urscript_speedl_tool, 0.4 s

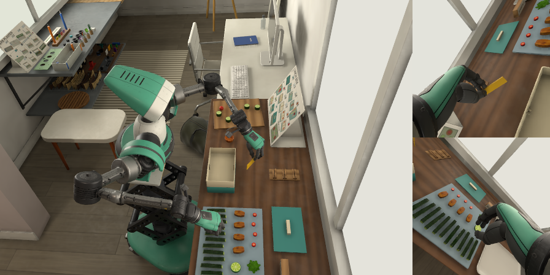R -57 1158 698, 0 100 0, 100 0 9, 11, tips 15 33 125, 24 60 125, 6 60 125, -10 40 66, -21 39 60. L 152 1218 1126, 1 100 0, -77 1 64, 0, tips 15 -41 125, 23 -55 125, 6 -54 125, -10 -42 56, -22 -42 51. Base. Camera 2214, -5 69 72, 100 7 0

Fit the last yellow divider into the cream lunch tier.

speedl(in_tool([0.000, 0.000, 0.000, 0.00, 0.00, 0.00]), a=5) # right
rq_move(223) # right
set_thumb([0.000, 0.000, 0.000]) # right
set_index([0.000, 0.000, 0.000]) # right
set_middle([0.000, 0.000, 0.000]) # right
set_ring([0.000, 0.000, 0.000]) # right
set_little([0.000, 0.000, 0.000]) # right
speedl(in_tool([0.076, 0.096, -0.027, -0.01, 0.02, 0.69]), a=5) # left
rq_move(254) # left
set_thumb([0.000, 0.000, 0.000]) # left
set_index([0.000, 0.000, 0.000]) # left
set_middle([0.000, 0.000, 0.000]) # left
set_ring([0.000, 0.000, 0.000]) # left
set_little([0.000, 0.000, 0.000]) # left
set_base([0.000, 0.000, 0.000])
